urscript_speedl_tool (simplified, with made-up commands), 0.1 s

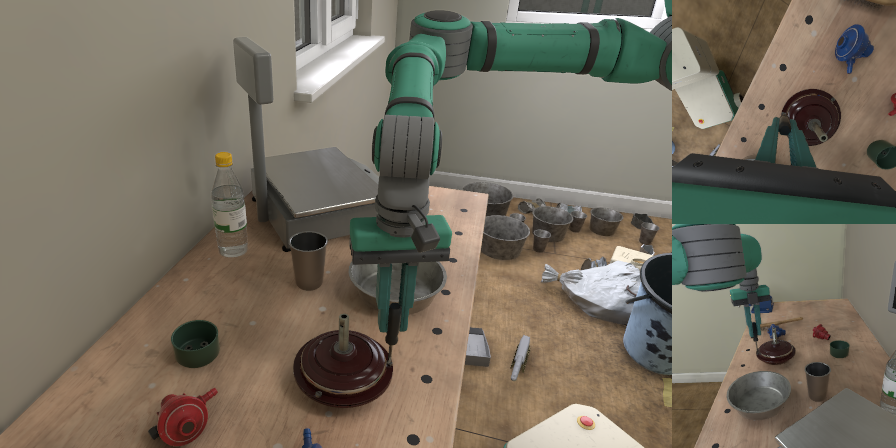R 87 509 601, 0 100 1, -100 0 -8, 17. Camera 637, 0 50 87, 100 -1 0

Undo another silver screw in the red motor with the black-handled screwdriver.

speedl(in_tool([0.002, -0.008, -0.002, 0.02, -0.01, -2.03]), a=5)
rq_move(239)
